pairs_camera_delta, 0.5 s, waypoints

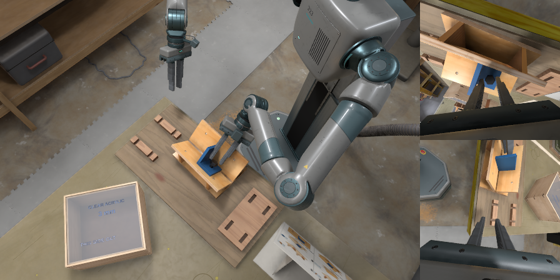R -141 -219 1287, -8 82 57, -64 40 -66, 29. L 28 71 1232, -52 74 42, 85 50 16, 34. Base. Camera 1254, 2 -43 -90

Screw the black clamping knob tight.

R: position x=+0 y=+0 z=+0 | L: position x=+1 y=+1 z=+0 rotation rx=+38.5 ry=-55.5 rz=-31.0 | base forward=+0 left=+0 turn_left=+0.0
